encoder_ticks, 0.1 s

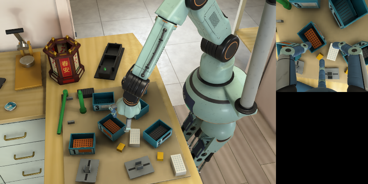R joints -29 27 114 -30 38 -95, 425 161 114, 15 -23 -96, -84 49 -25, 65, tips 0 -41 147, 35 20 146, -35 20 146. Torso joints 316. Base. Camera 524 940 1046, -14 -70 -70, -98 19 1
1717,2351,3348,1705,2478,964,65,0,-41,147,35,20,146,-35,20,146,316,0,0,2048

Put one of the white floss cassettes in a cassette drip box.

1730,2344,3377,1897,2433,643,66,0,-41,147,35,21,146,-35,20,146,316,0,0,2048
